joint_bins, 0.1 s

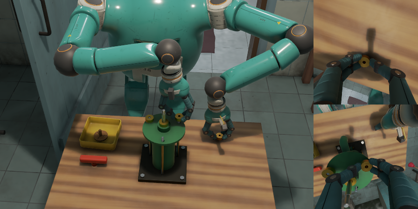R joints 117 36 -63 93 -87 93 -171, 480 59 212, 4 15 -99, 25 96 15, 16, tips 0 -17 145, 12 15 146, -12 16 146. L joints 113 70 -102 127 -99 72 0, 391 217 22, -3 15 -99, 13 -98 -15, 15, tips 0 15 144, 12 -16 145, -12 -17 146. Torso joints 373. Base. Camera 1347 -26 1049, -74 1 -67, 3 100 -1

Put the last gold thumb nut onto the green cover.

128 128 127 128 128 127 128 1 128 128 128 128 128 128 128 128 128 135 132 130 130 136 131 133 1 128 128 128 128 128 128 128 128 128 128 128 128 128
